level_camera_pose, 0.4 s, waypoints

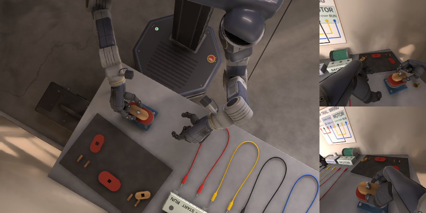R -93 1336 120, 62 70 -36, -50 0 -87, 21, tips 16 22 125, 15 70 126, 6 45 63, -10 43 56, -22 41 51. L 65 1250 66, -52 81 28, 48 0 88, 37, tips 15 -11 125, 15 -83 126, 6 -44 74, -10 -40 66, -21 -40 59. Base. Camera 1440, 0 99 10, 100 0 0
R477834280562570464450500413021t500500500i500500500m500500500r500500500l500500500 L516812266448581528548500588037t500500500i500500500m500500500r500500500l500500500 B500500500

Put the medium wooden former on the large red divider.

R468828268559572463448499415039t500485500i500516500m500498506r500498503l500499503 L516812267448581528548500588037t499500500
